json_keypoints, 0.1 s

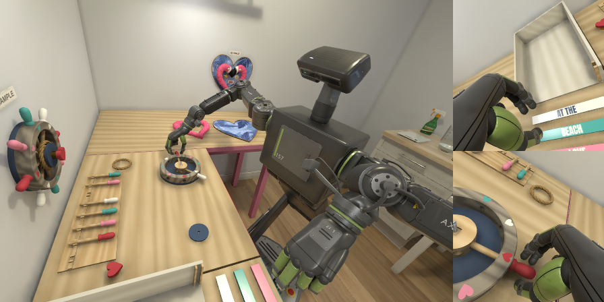R 303 -490 33, 4 20 -98, 97 -26 -1, 29, tips 15 25 125, 24 69 126, 6 69 125, -10 41 62, -22 40 55. L 402 247 232, 0 0 -100, -100 0 0, 28, tips 15 -25 124, 23 -69 125, 6 -68 125, -10 -40 66, -21 -39 60. Base. Camera 670 312 609, -56 -65 -52, -80 57 15
{"right": {"points": [297.9, -514.6, 150.5, 279.4, -483.7, 33.4, 327.1, -496.5, 32.9], "thumb": [14.9, 24.5, 124.6], "index": [23.8, 68.9, 125.8], "middle": [6.2, 68.8, 125.4], "ring": [-9.8, 41.0, 61.6], "little": [-21.6, 39.8, 55.1]}, "left": {"points": [402.0, 247.5, 352.1, 378.3, 247.4, 232.1, 426.5, 247.4, 232.2], "thumb": [15.1, -25.3, 124.3], "index": [23.5, -68.6, 125.2], "middle": [5.8, -68.4, 124.7], "ring": [-9.8, -40.1, 65.8], "little": [-21.4, -38.7, 59.9]}, "base": [0.0, 0.0, 0.000]}

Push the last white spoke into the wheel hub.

{"right": {"points": [298.4, -516.3, 161.8, 280.4, -485.4, 44.7, 327.2, -498.2, 44.2], "thumb": [15.2, 25.0, 124.7], "index": [23.7, 68.8, 125.9], "middle": [6.2, 69.1, 125.0], "ring": [-9.8, 40.8, 63.4], "little": [-21.5, 39.6, 56.3]}, "left": {"points": [401.9, 247.3, 352.2, 378.0, 247.2, 232.2, 426.4, 247.2, 232.3], "thumb": [14.7, -25.7, 124.4], "index": [23.8, -68.9, 125.3], "ring": [-9.9, -40.0, 65.7], "little": [-21.1, -38.7, 60.1]}, "base": [0.0, 0.1, 0.000]}
